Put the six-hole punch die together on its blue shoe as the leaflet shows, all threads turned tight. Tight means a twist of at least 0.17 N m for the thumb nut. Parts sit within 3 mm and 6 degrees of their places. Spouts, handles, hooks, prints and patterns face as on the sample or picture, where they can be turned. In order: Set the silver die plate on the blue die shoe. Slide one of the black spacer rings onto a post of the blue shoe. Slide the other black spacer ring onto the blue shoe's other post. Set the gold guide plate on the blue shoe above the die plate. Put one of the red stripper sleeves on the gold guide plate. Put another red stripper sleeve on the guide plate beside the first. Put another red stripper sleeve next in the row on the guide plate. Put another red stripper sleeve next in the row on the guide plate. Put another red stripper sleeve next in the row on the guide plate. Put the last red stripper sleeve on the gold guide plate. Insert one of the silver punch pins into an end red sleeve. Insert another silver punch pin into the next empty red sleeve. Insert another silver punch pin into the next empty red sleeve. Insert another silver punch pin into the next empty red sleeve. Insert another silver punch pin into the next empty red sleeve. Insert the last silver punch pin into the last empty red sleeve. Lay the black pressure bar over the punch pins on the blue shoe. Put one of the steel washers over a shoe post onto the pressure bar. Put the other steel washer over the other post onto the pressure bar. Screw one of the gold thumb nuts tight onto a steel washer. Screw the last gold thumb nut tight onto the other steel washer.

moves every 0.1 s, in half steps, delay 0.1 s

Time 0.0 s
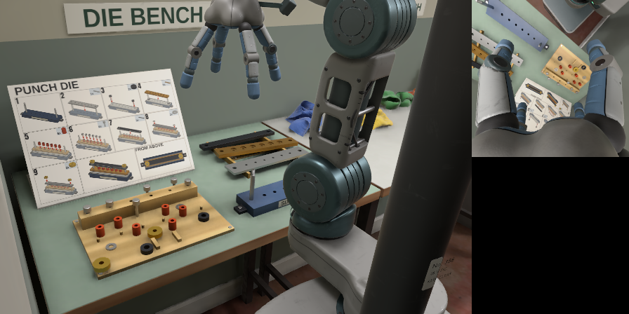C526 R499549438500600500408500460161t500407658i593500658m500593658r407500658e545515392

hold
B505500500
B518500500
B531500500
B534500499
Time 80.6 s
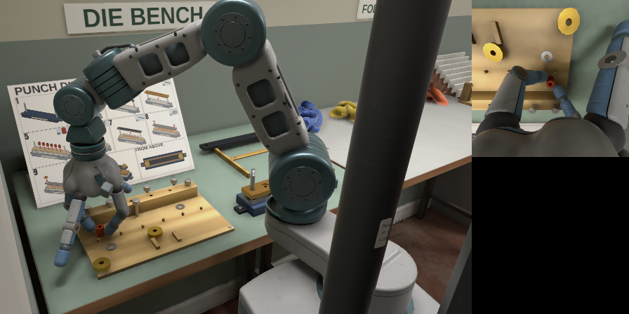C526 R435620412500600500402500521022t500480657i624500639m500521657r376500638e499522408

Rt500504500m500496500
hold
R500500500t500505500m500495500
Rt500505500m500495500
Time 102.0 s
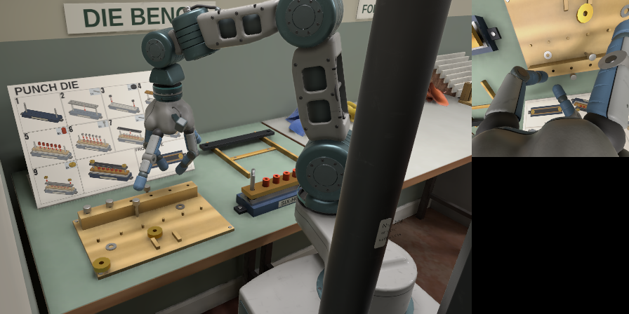C526 R463604446501600500407501538020t500481657i624500638m500519657r376500638e527518421

R460538492
R487544500
R499534502
R501518503
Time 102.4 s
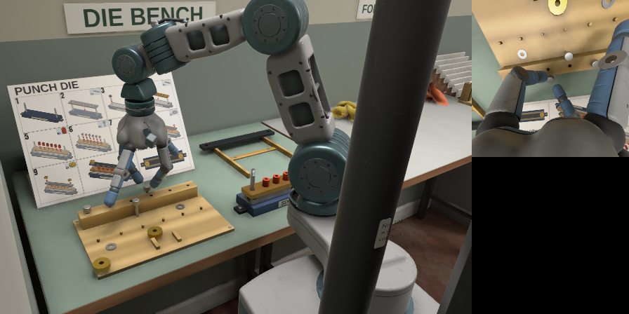C526 R453611443501600500407501537020t500481657i624500638m500519657r376500638e516521422

hold
hold
hold
Rt500504500m500496500
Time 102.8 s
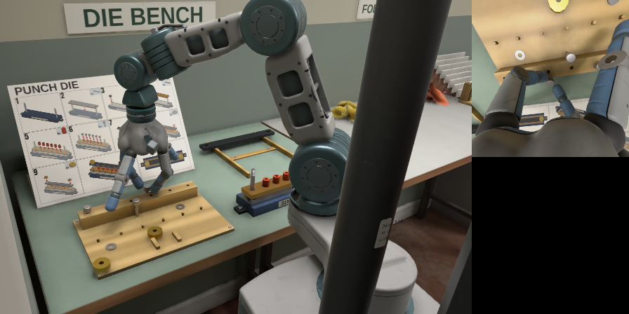C526 R453614443501600500407500537020t500481657i624500638m500519657r376500638e516521422

hold
Rt500504500m500496500
Rt500504500m500496500
Rt500501499m500498499
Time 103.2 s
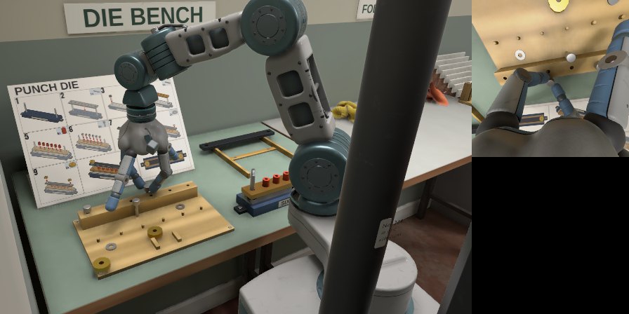C526 R453614443500600500407500537013t500484657i624500638m500516657r376500638e516521422

Rt500503498i499500501m500494497r502500502
Rt500506496i495500504m500489494r504500504
Ri493500506m500489494r507500506
R501496498t500507497i493500506m500489494r507500505
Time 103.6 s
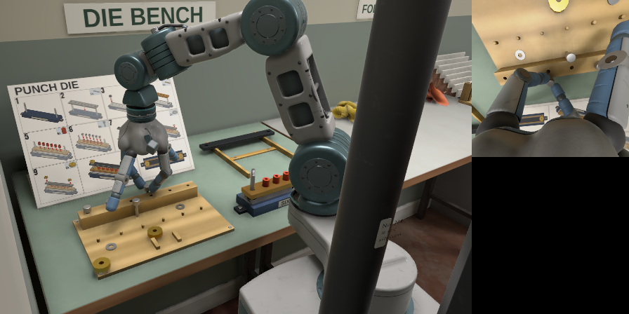C526 R453614443500600500407500537011t500485656i621500641m500515657r379500641e516521422

R501486498i493500505r507500505
R500466500i493500505r507500505
R500442500i493500505r507500505
R508434501i493500505r507500505
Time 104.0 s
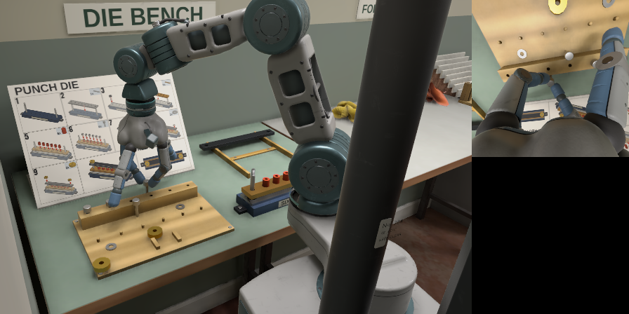C526 R453609443500600500407500537010t500485657i612500647m500515657r388500647e517520421

R522442504i493500505r507500504
R551458512500502500500i494500503r507500504
R584468520500504500500i498500501r508500504
R611476524
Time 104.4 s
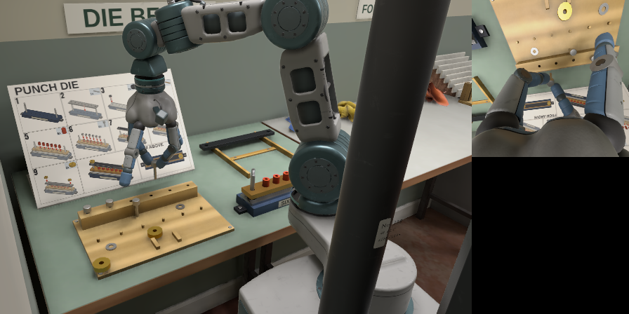C526 R460598445500600500408500538010t500485657i604500653m500515657r396500652e524518420

R624480528500504500500i497500502r506500503
R628486528
R632488529499504497500
R632490529499504497500i500500499
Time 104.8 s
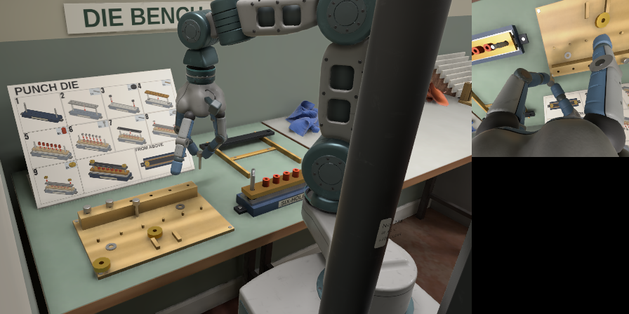C526 R486594451499600501409499540010t500485657i602500654m500515657r402500655e546515417

R630492529499504497500e592502476
R630496529499504497500i500500499
R632500529499504497500i495500502
R628502528501504498500
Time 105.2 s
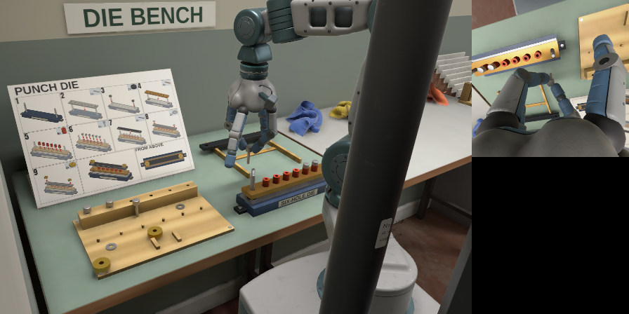C526 R514593457500600500410500543010t500485657i602500654m500515657r403500656e565515411

R623506526501504498500
R601512522
R568520517
R537520509501502498500
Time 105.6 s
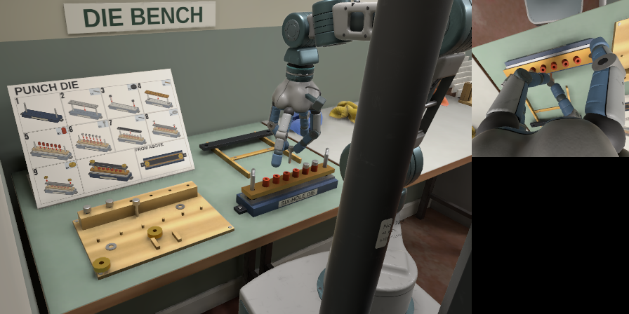C526 R537595461500600500411500545010t500485657i597500656m500515657r403500656e577516404

R516514504
R504508501
hold
hold
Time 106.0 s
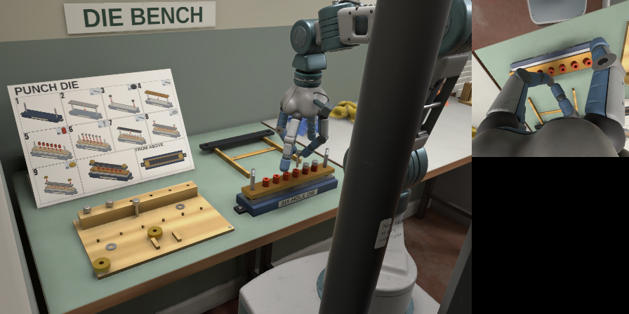C526 R540598462501600500411501546010t500485657i597500656m500515657r403500656e578516403

hold
R497504501
R497508501
R497512501
R500512500
